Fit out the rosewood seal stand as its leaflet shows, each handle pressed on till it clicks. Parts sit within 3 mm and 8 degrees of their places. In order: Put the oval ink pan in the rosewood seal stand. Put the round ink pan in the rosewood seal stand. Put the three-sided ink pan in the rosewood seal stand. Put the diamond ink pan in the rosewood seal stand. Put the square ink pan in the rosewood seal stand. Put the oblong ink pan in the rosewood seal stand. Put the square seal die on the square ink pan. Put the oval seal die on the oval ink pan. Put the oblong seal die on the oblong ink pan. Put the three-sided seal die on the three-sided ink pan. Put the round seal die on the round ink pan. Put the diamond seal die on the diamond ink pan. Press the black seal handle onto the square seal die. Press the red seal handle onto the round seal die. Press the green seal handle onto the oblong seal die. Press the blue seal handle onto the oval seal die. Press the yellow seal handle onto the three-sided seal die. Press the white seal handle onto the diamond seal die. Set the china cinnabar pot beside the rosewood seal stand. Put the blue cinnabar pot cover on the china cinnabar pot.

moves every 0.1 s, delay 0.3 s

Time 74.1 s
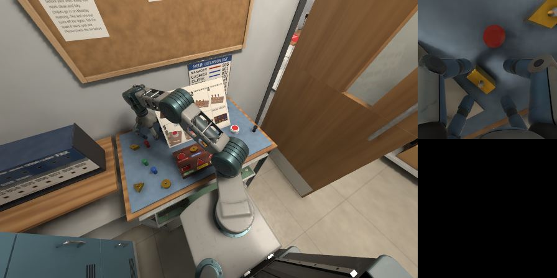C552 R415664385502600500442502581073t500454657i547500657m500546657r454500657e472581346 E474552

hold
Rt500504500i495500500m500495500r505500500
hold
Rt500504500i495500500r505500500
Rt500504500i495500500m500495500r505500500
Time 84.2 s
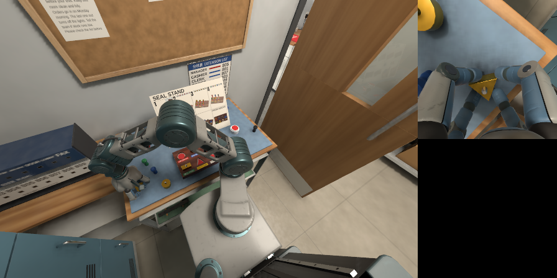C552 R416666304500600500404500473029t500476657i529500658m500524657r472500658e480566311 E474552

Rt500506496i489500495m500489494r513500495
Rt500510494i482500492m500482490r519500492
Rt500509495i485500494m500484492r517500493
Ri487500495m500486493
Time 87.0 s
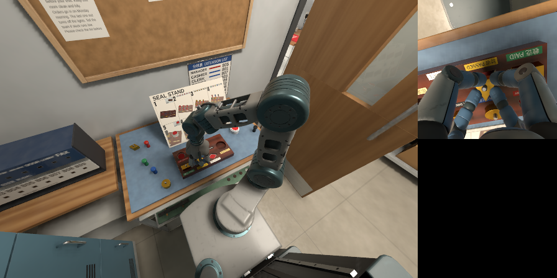C552 R488656336500600501415500553015t500485655i519500654m500519656r473500657e541550310 E474552

R499504502t499504498i500503500m493480489r525502487
R498506503t499504497i500503500m493480489r526503486
R498509503t499504498i501503501m493480489r526503486
R498511503t500507496i490500495m500482491r523500489
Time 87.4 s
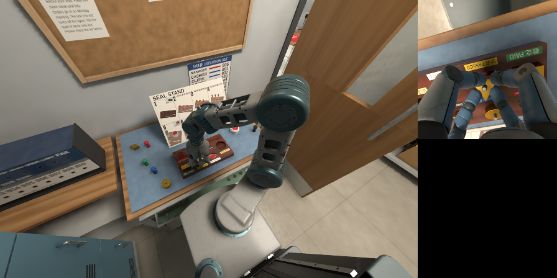C552 R488656336501600501415500553015t500485655i519500654m500519656r473500657e540550310 E474552

R498511502
hold
hold
R498505502
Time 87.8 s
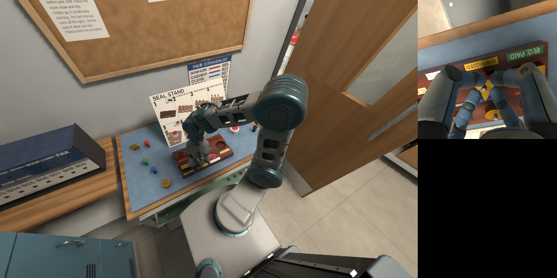C552 R487657337500600501415500553015t500485654i518500652m500519656r472500658e539550312 E474552

R498500502
R498500501
R499500500
hold
hold
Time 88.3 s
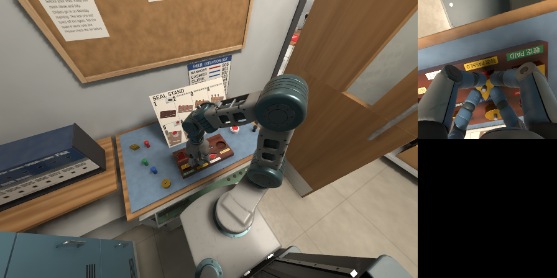C552 R487657337500600501415500553015t500485654i519500653m500519656r472500658e540550311 E474552

R499493501
R498487502
R496490504501500500500
R495499505
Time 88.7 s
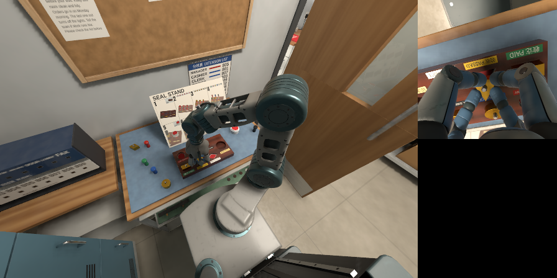C552 R487657337501600501415500553015t500485654i518500653m500519656r473500658e540550311 E474552

R496502504501501500500
hold
hold
hold
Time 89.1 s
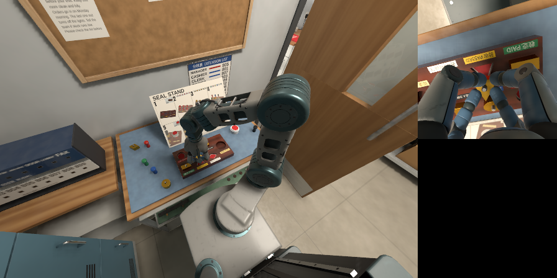C552 R486653339501600502415499553015t500485654i518500653m500519656r473500658e540549311 E474552

Ri489500494
R499502500
R497505502
R497508503
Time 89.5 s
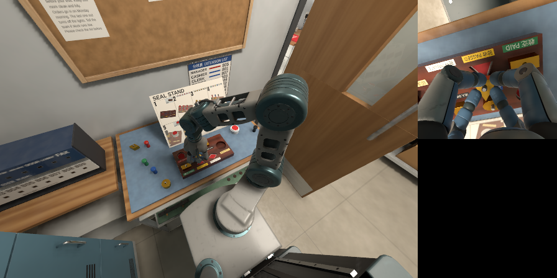C552 R486654339501600503416499554015t500485654i518500653m500519656r473500658e540550311 E474552

R498509501
R500507500
hold
hold
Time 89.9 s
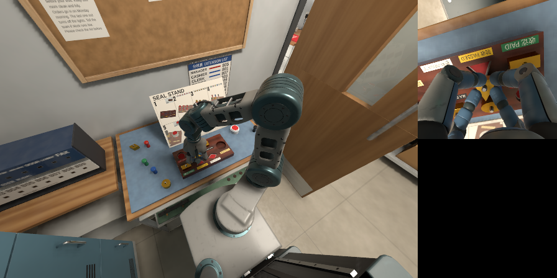C552 R485656340501600503416499554015t500485654i518500653m500519656r473500658e538550312 E474552

R500499500
R501494500
R500494500
Rt500506497r523500490
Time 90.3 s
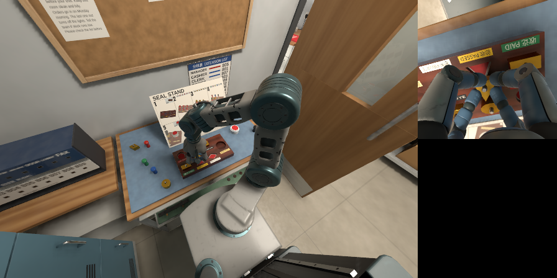C552 R484656340501600503416499554015t500485654i518500653m500519656r473500658e537550313 E474552

R500499500
hold
hold
R498502501
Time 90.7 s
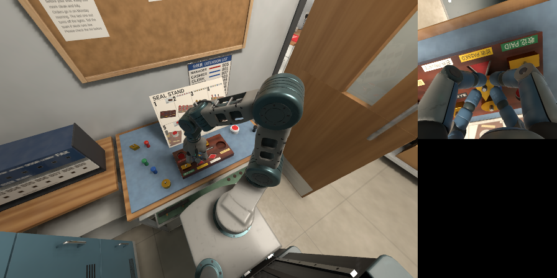C552 R485655340501600503416499554015t500485654i518500653m500519656r472500658e538550312 E474552

R497504501
R498506501
R500506500
hold
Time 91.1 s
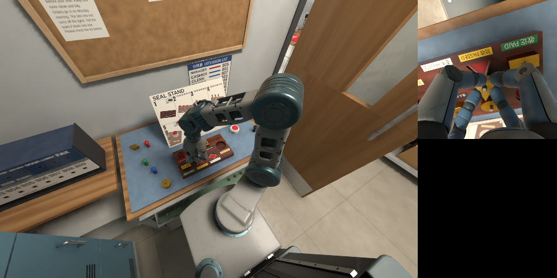C552 R484655340500600503416499554015t500485654i518500653m500519656r472500658e538550312 E474552

R500504500
hold
hold
R500498500i488501494
R501493500
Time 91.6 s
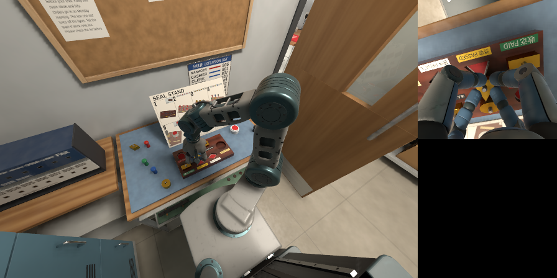C552 R484657340501600503416499554015t500485654i518500653m500519656r472500658e537550313 E474552

R500493500
hold
hold
hold
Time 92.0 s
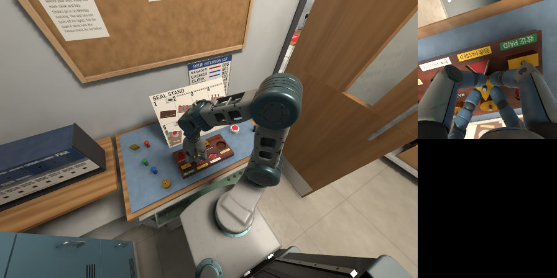C552 R484655340501600503416499554015t500485654i518500653m500519656r472500658e538550312 E474552

R499502501500499500500
R498505501
R498507501
R500507500t500505498i488501493r522501490
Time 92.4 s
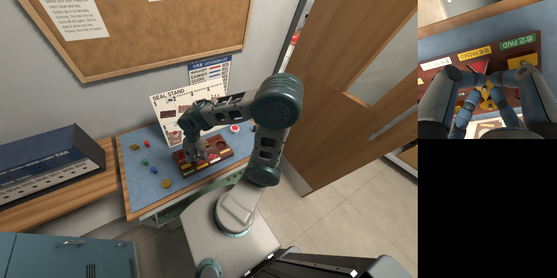C552 R484655340501600503416499554015t500485654i518500653m500519656r472500658e538550312 E474552

hold
hold
R500499500
R500494500
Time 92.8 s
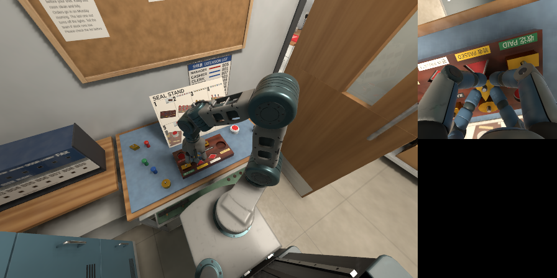C552 R483656341500600503415499553015t500485654i518500653m500519656r472500658e536550313 E474552

R500494500
Ri488501492m499481490r522501490
R500499500
hold
hold
